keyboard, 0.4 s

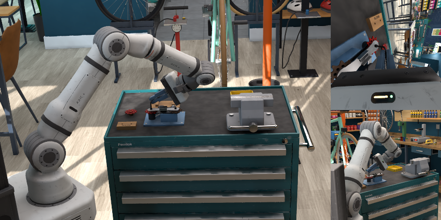R -90 767 1881, -83 50 24, -47 -87 15, 3. Base. Camera 856, -2 40 92, 100 6 0

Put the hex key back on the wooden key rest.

> d1 r11 i1 e3 l1 x3
